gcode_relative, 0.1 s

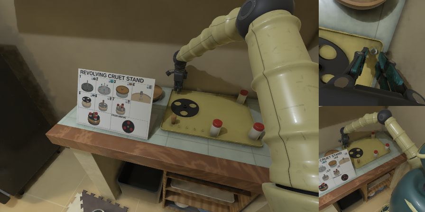R 965 -247 60, 21 -7 -98, 89 -40 22, 30. Base. Camera 134 -11 596, 77 -10 -64, -12 -99 0

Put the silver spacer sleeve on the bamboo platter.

G91 G1 X1.4 Y-1.0 Z-6.8
